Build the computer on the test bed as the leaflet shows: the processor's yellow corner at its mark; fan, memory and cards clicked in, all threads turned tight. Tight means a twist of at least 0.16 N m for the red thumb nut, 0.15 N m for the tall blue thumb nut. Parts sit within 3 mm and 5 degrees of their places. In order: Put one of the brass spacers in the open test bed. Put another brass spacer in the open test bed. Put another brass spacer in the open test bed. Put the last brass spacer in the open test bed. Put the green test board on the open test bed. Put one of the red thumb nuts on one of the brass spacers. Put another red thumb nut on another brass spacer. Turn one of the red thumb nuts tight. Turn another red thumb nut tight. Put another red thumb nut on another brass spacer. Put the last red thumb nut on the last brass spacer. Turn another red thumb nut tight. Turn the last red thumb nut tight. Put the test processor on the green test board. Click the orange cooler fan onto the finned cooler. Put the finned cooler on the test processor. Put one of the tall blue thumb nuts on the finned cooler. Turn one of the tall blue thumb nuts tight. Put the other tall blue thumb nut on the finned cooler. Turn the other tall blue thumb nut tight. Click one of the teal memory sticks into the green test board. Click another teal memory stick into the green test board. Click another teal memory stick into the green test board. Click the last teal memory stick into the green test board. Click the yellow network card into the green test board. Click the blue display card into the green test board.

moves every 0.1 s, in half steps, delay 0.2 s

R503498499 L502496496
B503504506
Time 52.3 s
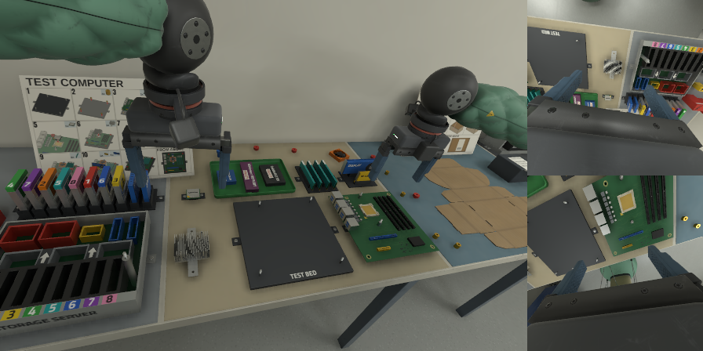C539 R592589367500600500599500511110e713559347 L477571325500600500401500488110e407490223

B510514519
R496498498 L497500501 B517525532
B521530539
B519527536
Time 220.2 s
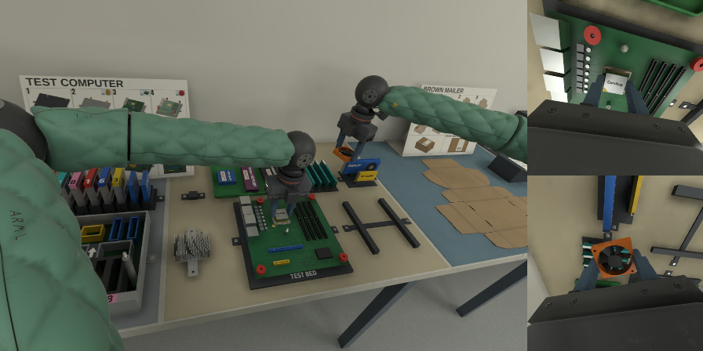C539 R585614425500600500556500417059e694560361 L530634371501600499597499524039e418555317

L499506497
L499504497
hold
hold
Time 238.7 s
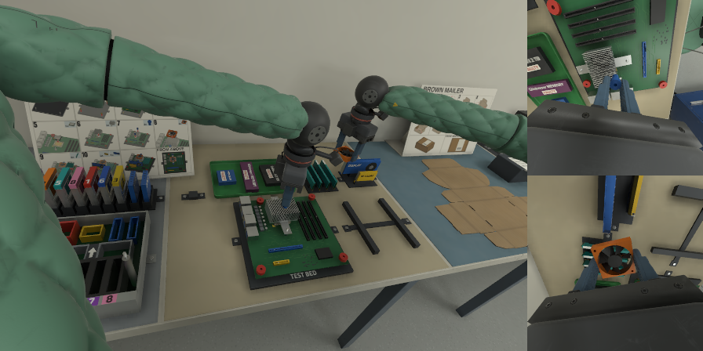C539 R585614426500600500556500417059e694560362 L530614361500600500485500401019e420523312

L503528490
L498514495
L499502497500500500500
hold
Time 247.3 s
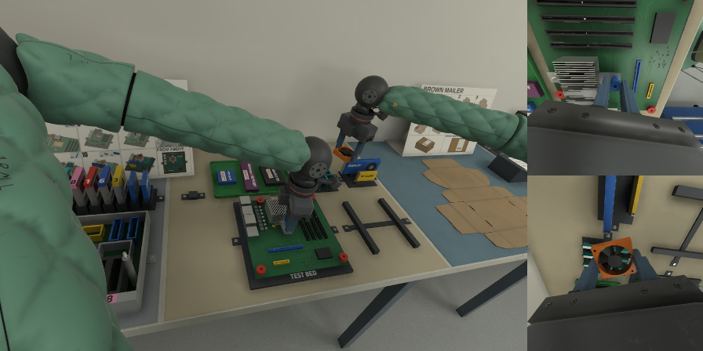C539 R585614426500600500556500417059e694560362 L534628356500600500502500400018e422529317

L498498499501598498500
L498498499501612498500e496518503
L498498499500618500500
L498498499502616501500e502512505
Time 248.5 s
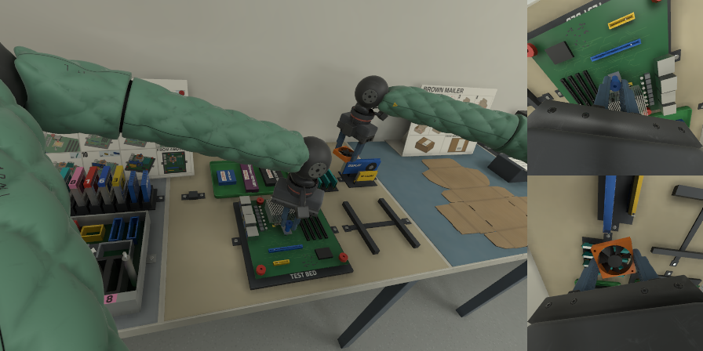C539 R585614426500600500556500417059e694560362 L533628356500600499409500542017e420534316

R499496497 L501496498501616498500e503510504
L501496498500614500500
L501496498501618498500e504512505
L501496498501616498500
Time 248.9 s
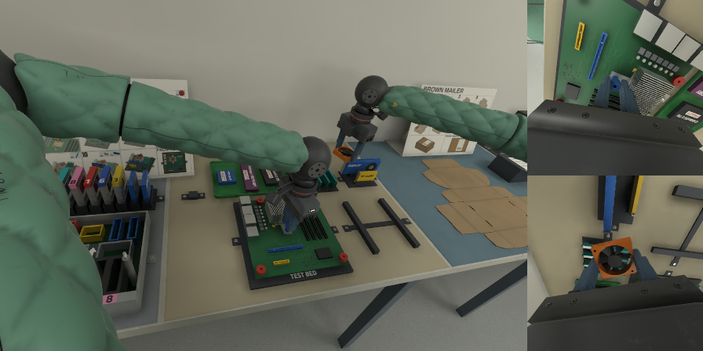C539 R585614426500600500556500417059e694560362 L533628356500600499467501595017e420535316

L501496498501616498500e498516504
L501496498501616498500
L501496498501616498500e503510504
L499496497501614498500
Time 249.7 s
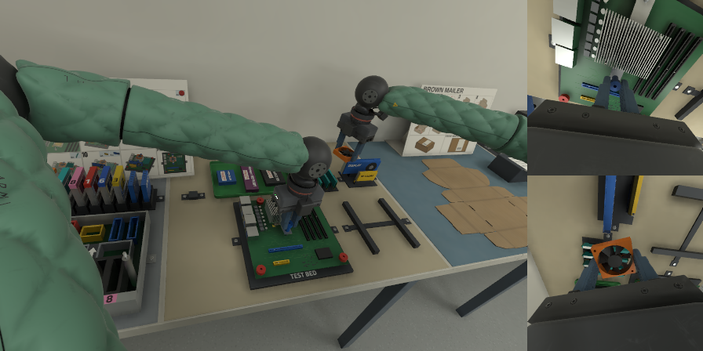C539 R585614426500600500556500417059e694560361 L533628356500600500597500525017e419538316

L499496497500614500500e504508505
L499496497500614500500
L499496497500610500500e503508504
L499496497500578500500
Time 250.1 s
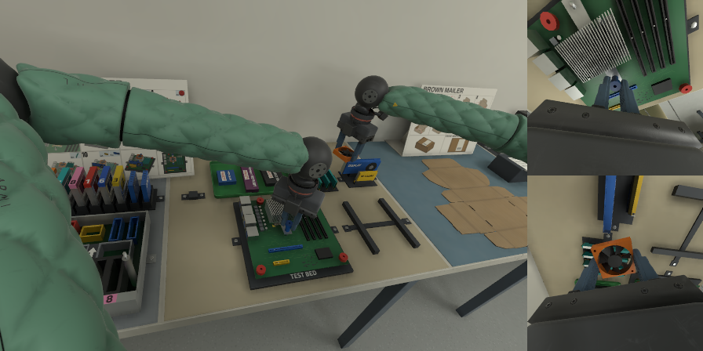C539 R585614426500600500556500417059e694560362 L534628356500600500584500446017e419539316

L499496497500534500500
hold
hold
L499496497500454500510
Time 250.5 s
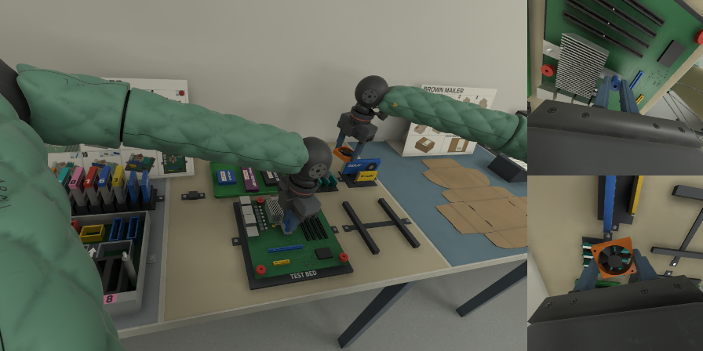C539 R585614426500600500556500417059e694560362 L534628356500600500544500410017e419539316

L499496497500408500509e504502505
L497496496500386500500
L498498499500386500500e503502504
L499500497500386500500
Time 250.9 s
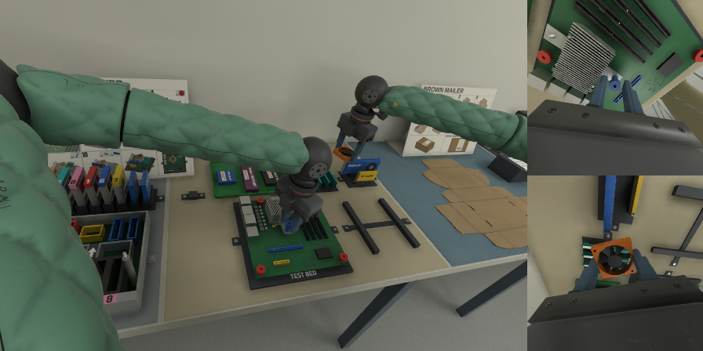C539 R585614426500600500556500417059e694560362 L534628356500600500569500428026e419539317

L499498497500384500500e503502504
L499496497500386500500
L499496497500388500500e501502503
L499498497500386500500
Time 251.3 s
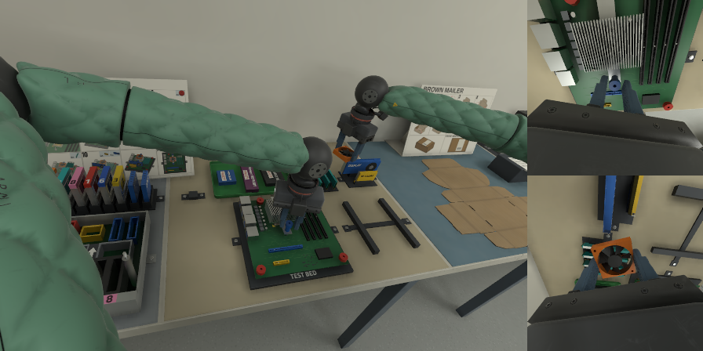C539 R585614426500600500556500417059e694560362 L534629356500600500600500501026e419538316

L499498497500384500500e503502504
L499498497500384500500
L499496497502384501500e509496505
L499498497500388500500
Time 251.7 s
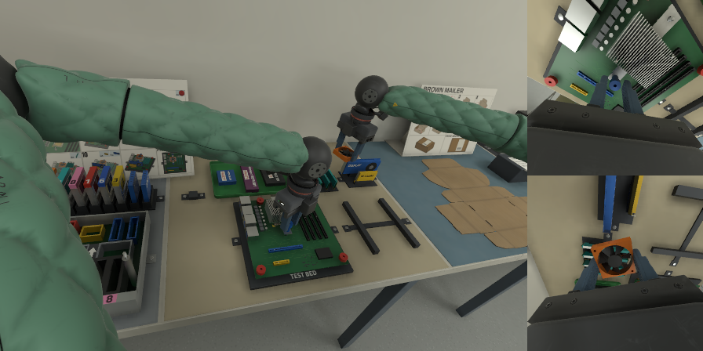C539 R585614426500600500556500417059e694559362 L533628356500600500569500573026e419537316

L498496499500388500500e503502504
L498498499500384500500
L499498497500386500500e504500505
L499500497500386500500
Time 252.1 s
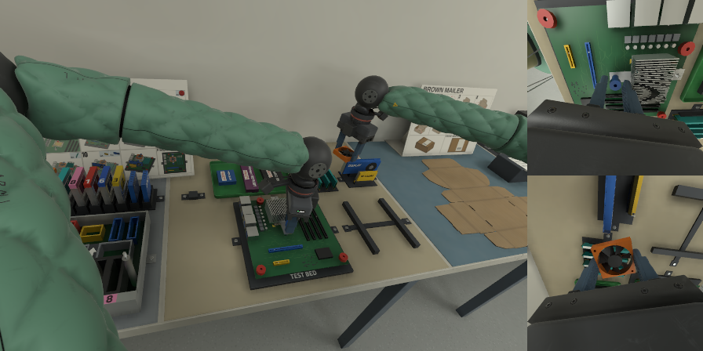C539 R585614426500600500556500417059e694560362 L534628356500600500493500600026e420536316

L499496497500384500500e507496504
L499496497500386500500
L499496497500388500500e503500504
L499498497500384500500
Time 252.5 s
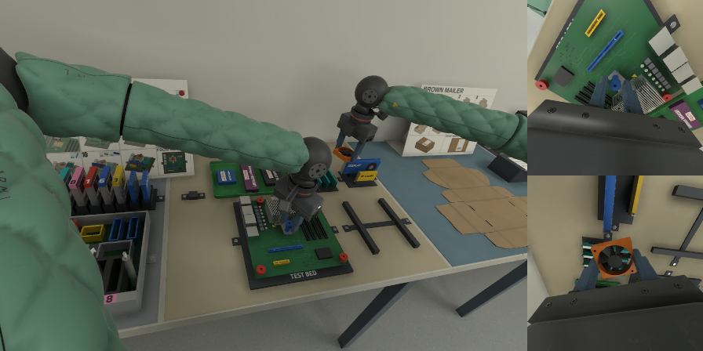C539 R585614426500600500556500417059e694560362 L534629356500600500422500563026e420534317

L498498499500386500500e504500505
L499498497500384500500
L499496497500388500500e507496504
L499498497500384500500
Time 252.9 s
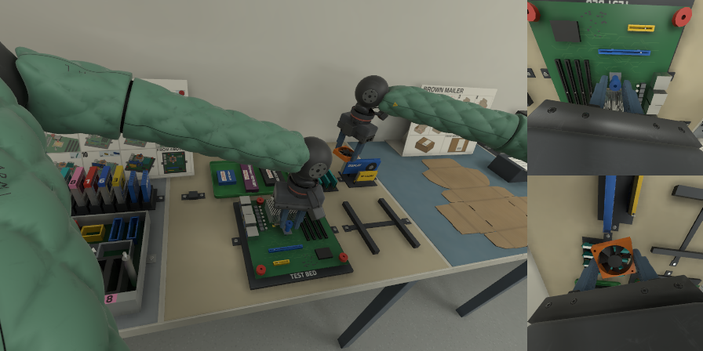C539 R585614426500600500556500417059e694559362 L533629356500600500401500486026e421533317

L498496499500386500500e507496504
L499496497500388500500
L499496497502384501500
L499498497500408500488e504502505
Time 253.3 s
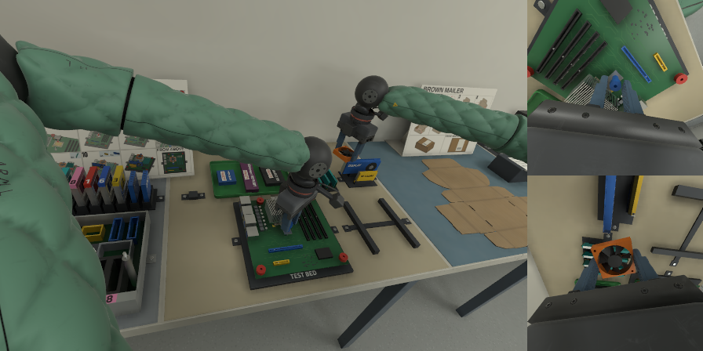C539 R585614426500600500556500417059e694560362 L534628356500600500441500419026e421531317

L499498497500448500500
hold
hold
L499498497501520498500
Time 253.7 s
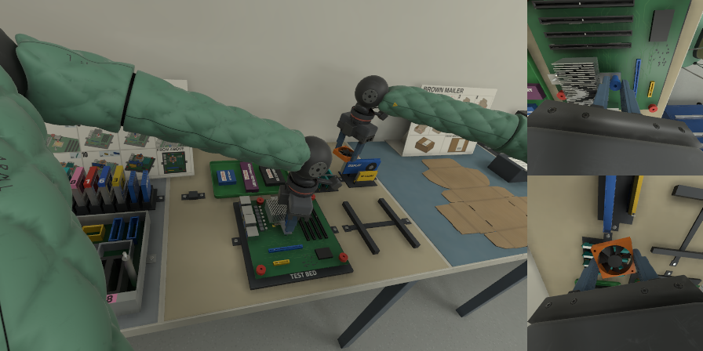C539 R585614426500600500556500417059e694560362 L534628356500600500500500400019e422529317

L499498497501564498494
L499498497500598500500e502514505
L498498499500612500500
L498498499500614500500e502514505
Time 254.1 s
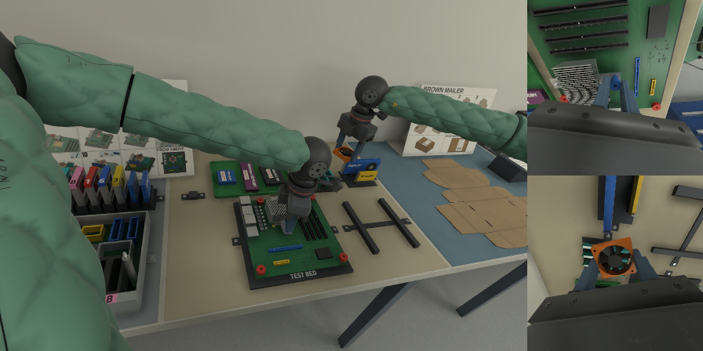C539 R585614426500600500556500417059e694560362 L534628356500600500482500402018e421530316

L498498499500614500500
L498498499500614500500e502514505
L498498499500614500500
L498498499500612500500e500516504
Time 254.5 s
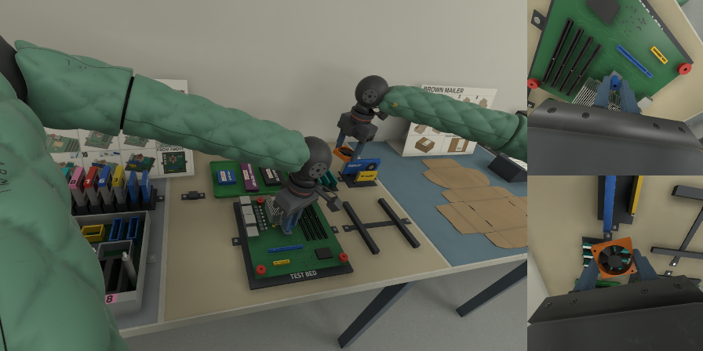C539 R585614426500600500556500417059e694560362 L534628356500600500417500445018e421532317

L498498499501614498500
L498498499501616498500e501512503
L500498500500614500500
L501498498500612500500
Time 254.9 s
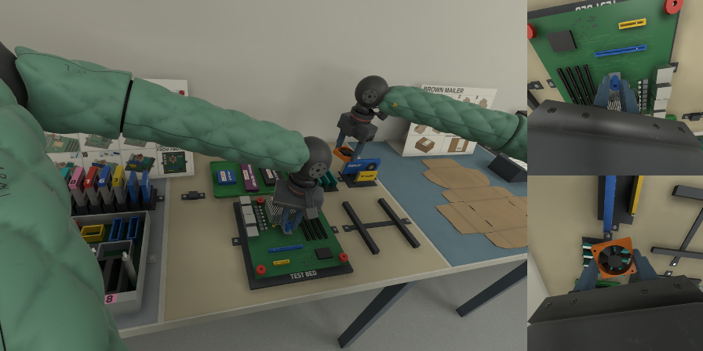C539 R585614426500600500556500417059e694560362 L533628356500600500403500523018e420534316

L501498498501614498500e500516504
L499498497501616498500
L499498497501616498500e503512504
L499498497500616500500
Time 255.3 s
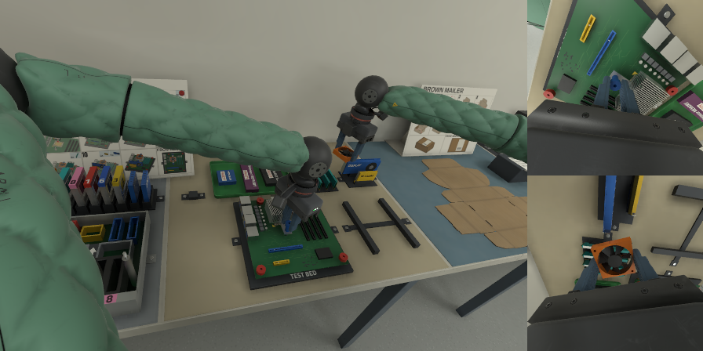C539 R585614426500600500556500417059e694560362 L533628356500600500450500587018e420535316

L499498497500614500500e500514504
L499498497500616500500
L499498497501614498500e501512503
L499498497501614498500
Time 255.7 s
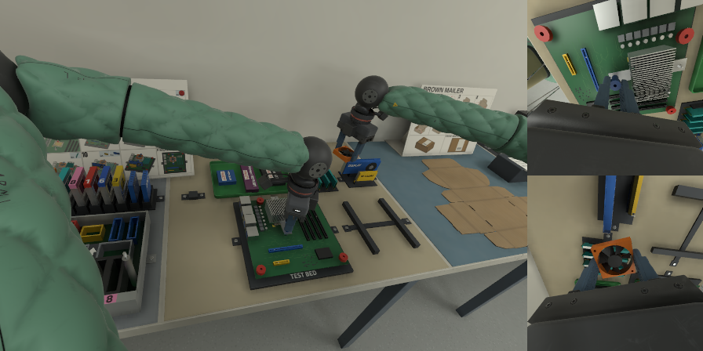C539 R585614426500600500556500417059e694560362 L533628356500600500529500596017e420536316

L499498497500614500500e498512504
L499496497500614500500
L499496497500614500500e504508505
L499496497500616500500
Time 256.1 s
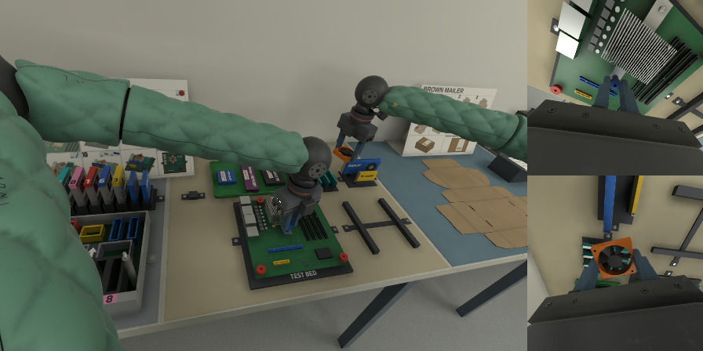C539 R585614426500600500556500417059e694560362 L533628356500600500590500544017e419537316

L499496497500616500500e501510503
L499496497500616500500
L499496497500616500500e503508504
L499496497500610500500
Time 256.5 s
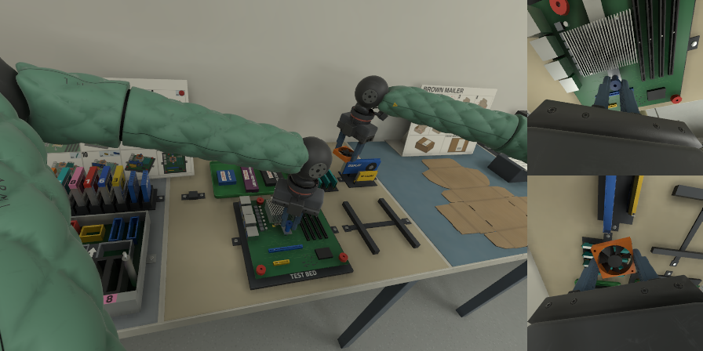C539 R585614426500600500556500417059e694560362 L533628356500600500594500465017e419538316

L499496497500578500500
L499496497500534500500
hold
hold
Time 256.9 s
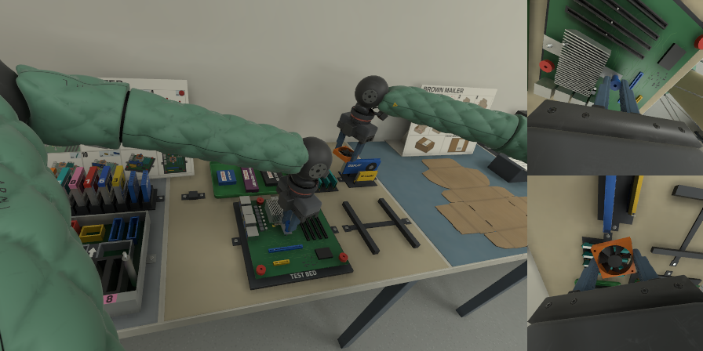C539 R585614426500600500556500417059e694560362 L533628356500600500546500411017e419539316

L499496497500454500510e504500505
L499496497500408500508
L499496497500388500500e503502504
L499498497500388500500
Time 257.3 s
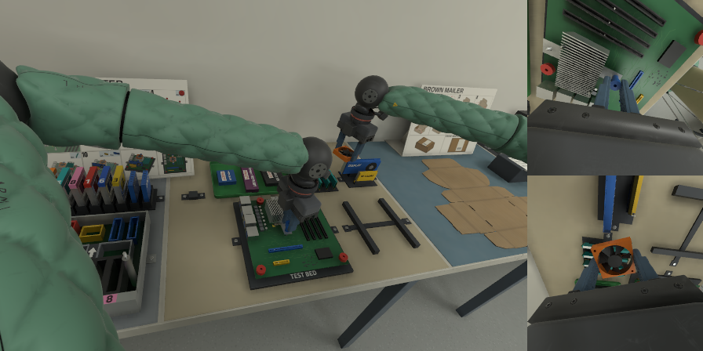C539 R585614426500600500556500417059e694560362 L533628356500600500553500415017e419539316

L498498499500384500500e503502504
L498498499500384500500
L499496497500386500500e501502503
L499498497500388500500
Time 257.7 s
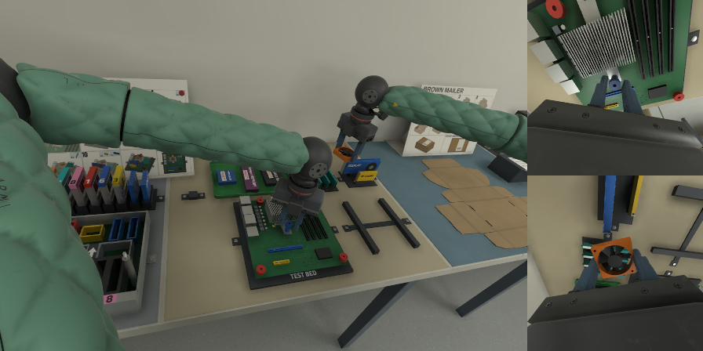C539 R585614426500600500556500417059e694560362 L534628356500600500598500479025e419538316

L499496497502386501500e507496504
L499498497502386501500
L499496497500384500500e503502504
L499498497500388500500
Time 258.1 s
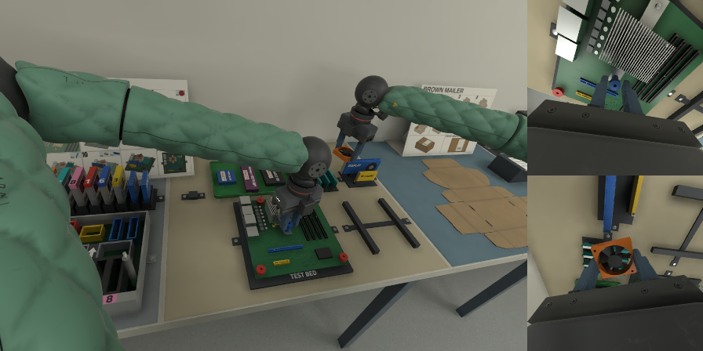C539 R585614426500600500556500417059e694560362 L533628356500600500582500557025e419537316

L499498497500386500500e504500505
L499500497500386500500
L498496499500388500500e507498504
L499496497500386500500
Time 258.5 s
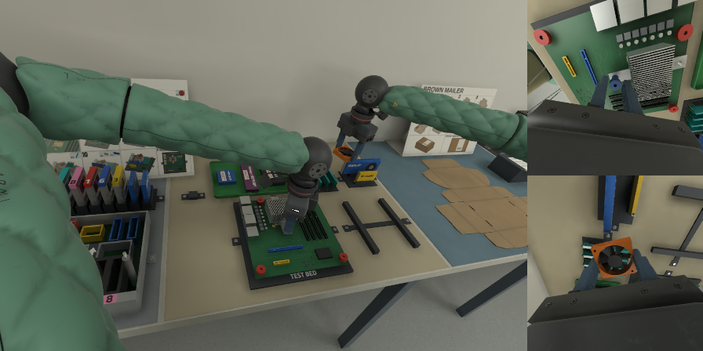C539 R585614426500600500556500417059e694559362 L533628356500600500513500599025e420536317

L499496497500384500500e503502504
L499498497500386500500
L498498499500384500500e504500505
L499498497500384500500
